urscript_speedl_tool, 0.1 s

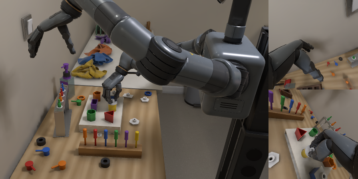R -71 657 1119, 0 100 2, -81 1 -58, 11, tips 17 28 123, 24 56 124, 6 55 124, -14 43 57. L -242 300 805, -1 100 0, 98 1 20, 96, tips 17 13 122, 29 -106 123, 6 -107 125, -18 -107 121. Base. Camera 764, 3 47 88, 100 -6 0

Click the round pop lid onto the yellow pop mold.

speedl(in_tool([-0.002, -0.001, -0.065, 0.00, 0.00, 0.00]), a=5) # right
rq_move(255) # right
set_thumb([0.000, 0.000, 0.000]) # right
set_index([0.000, 0.000, 0.000]) # right
set_middle([0.000, 0.000, 0.000]) # right
set_ring([0.000, 0.000, 0.000]) # right
speedl(in_tool([0.000, 0.000, 0.000, 0.00, 0.00, 0.00]), a=5) # left
rq_move(0) # left
set_thumb([0.000, 0.000, 0.000]) # left
set_index([0.000, 0.000, 0.000]) # left
set_middle([0.000, 0.000, 0.000]) # left
set_ring([0.000, 0.000, 0.000]) # left
set_base([0.001, 0.000, 0.01])
